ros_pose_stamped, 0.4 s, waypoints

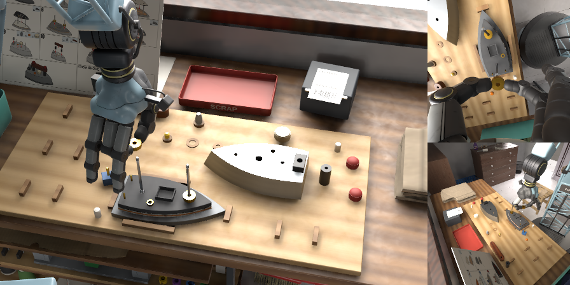R 508 -228 182, -5 -5 -100, -82 57 1, 20, tips 0 -24 158, 30 94 176, 0 19 160, -30 96 176. Base. Camera -401 -324 1088, 71 -5 -71, -8 -100 -2
pose: {position: {x: 0.5079, y: -0.2284, z: 0.1825}, orientation: {x: 0.466, y: -0.884, z: 0.012, w: 0.032}}
gripper: {position: 0.0202}
thumb: {thumb_x: 0.0000, thumb_y: -0.0245, thumb_z: 0.1576}
index: {index_x: 0.0303, index_y: 0.0942, index_z: 0.1762}
middle: {middle_x: 0.0000, middle_y: 0.0190, middle_z: 0.1595}
ring: {ring_x: -0.0303, ring_y: 0.0958, ring_z: 0.1761}
base: {forward: 0.0000, left: 0.0000, turn_left: 0.000}

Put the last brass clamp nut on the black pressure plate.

pose: {position: {x: 0.5105, y: -0.2290, z: 0.1115}, orientation: {x: 0.464, y: -0.886, z: 0.008, w: 0.023}}
gripper: {position: 0.0053}
thumb: {thumb_x: 0.0000, thumb_y: -0.0199, thumb_z: 0.1558}
index: {index_x: 0.0303, index_y: 0.0949, index_z: 0.1763}
middle: {middle_x: 0.0000, middle_y: 0.0119, middle_z: 0.1565}
ring: {ring_x: -0.0303, ring_y: 0.0954, ring_z: 0.1763}
base: {forward: -0.0001, left: 0.0000, turn_left: 0.000}
